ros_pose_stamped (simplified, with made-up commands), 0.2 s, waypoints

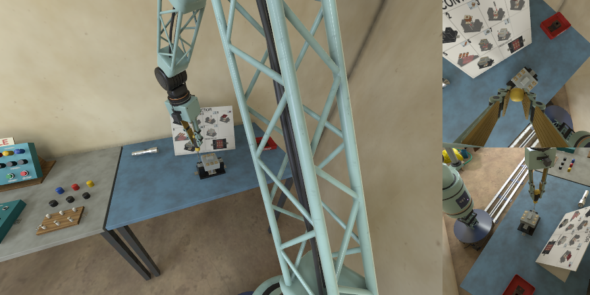R 746 68 241, 12 -20 -97, -79 -61 3, 31. Base. Head -20 38. Camera 61 181 725, 74 -27 -61, -34 -94 0
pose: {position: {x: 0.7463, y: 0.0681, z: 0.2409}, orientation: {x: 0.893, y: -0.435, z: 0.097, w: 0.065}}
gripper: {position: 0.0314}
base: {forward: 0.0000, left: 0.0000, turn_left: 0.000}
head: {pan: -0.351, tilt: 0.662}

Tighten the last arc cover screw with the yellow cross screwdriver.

pose: {position: {x: 0.7485, y: 0.0671, z: 0.2389}, orientation: {x: 0.805, y: -0.582, z: 0.088, w: 0.071}}
gripper: {position: 0.0000}
